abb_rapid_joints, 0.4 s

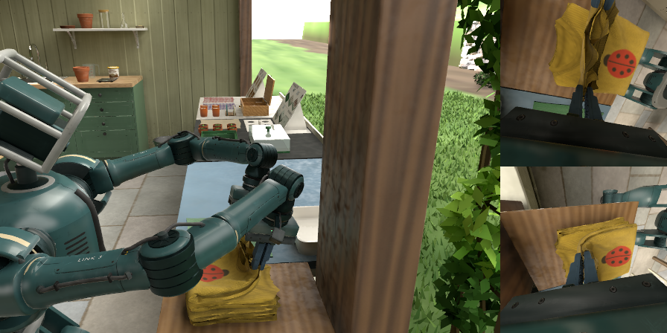R joints 102 14 -90 61 -66 103 -48, 512 -55 945, -25 11 -96, -96 -16 24, 5. L joints 103 23 -91 73 116 -98 -30, 492 79 944, -23 -16 -96, -97 -10 24, 6. Torso joints 264. Base. Camera 421 -850 1454, 9 94 -33, 100 -9 -1
T_ROB_R: MoveAbsJ [101.8,13.6,-90.4,60.5,-65.8,102.8,-48.0], vmax, fine, tool0;
T_ROB_R: g_MoveTo 4.5;
T_ROB_L: MoveAbsJ [102.9,22.6,-91.3,73.0,116.4,-98.0,-30.4], vmax, fine, tool0;
T_ROB_L: g_MoveTo 6.1;
Set_torso [264.1];
Set_base [0.0,0.0,0.0];

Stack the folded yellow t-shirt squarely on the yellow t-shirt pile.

T_ROB_R: MoveAbsJ [98.3,10.1,-92.0,53.4,-68.1,101.6,-52.7], vmax, fine, tool0;
T_ROB_R: g_MoveTo 0.0;
T_ROB_L: MoveAbsJ [98.9,20.9,-92.1,68.2,113.8,-96.3,-34.4], vmax, fine, tool0;
T_ROB_L: g_MoveTo 4.3;
Set_base [0.2,0.1,0.0];
